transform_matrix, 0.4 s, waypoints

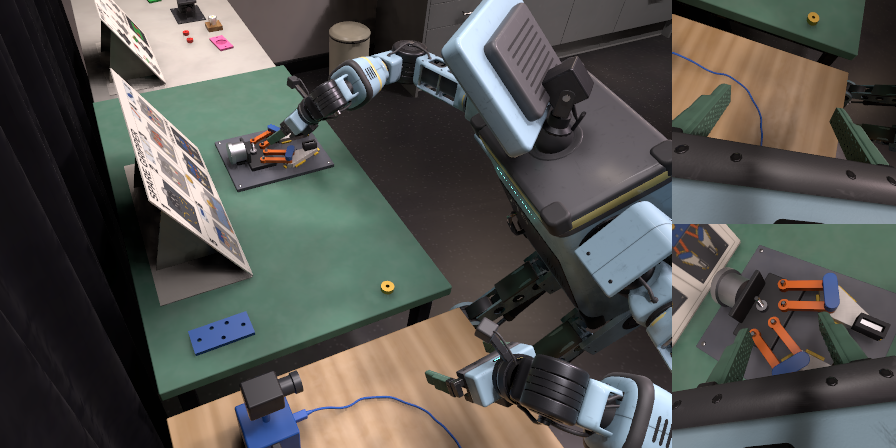R 583 -492 99, 53 -47 -70, -66 -75 0, 72. L 414 307 160, 18 -68 -71, -97 -26 0, 110. Base. Camera 740 711 938, -18 -69 -70, -97 24 1
right matrix: 0.529 -0.662 0.531 0.583 -0.465 -0.749 -0.472 -0.492 0.710 0.003 -0.704 0.099; gripper: 0.072
left matrix: 0.186 -0.966 0.179 0.414 -0.685 -0.258 -0.681 0.307 0.704 0.004 -0.710 0.160; gripper: 0.110
base: 0.000 0.000 0.000

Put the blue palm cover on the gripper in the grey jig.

right matrix: 0.616 -0.463 0.637 0.595 -0.318 -0.886 -0.337 -0.348 0.721 0.004 -0.693 0.105
